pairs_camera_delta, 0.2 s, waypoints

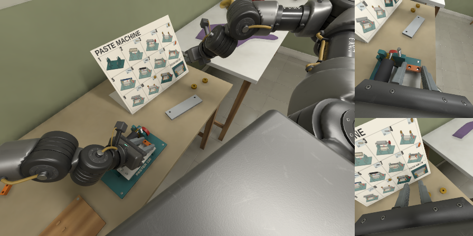R 54 -257 669, -39 -12 91, 85 -43 30, 24. L -111 92 555, 43 -9 90, 81 48 -34, 37. Base. Camera 1393, 0 -58 -81

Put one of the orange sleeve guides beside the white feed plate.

R: position x=+0 y=+0 z=+0 | L: position x=+0 y=+3 z=+4 rotation rx=+0.0 ry=+0.0 rz=+0.0 grip=-37 | base forward=+0 left=+0 turn_left=+0.0
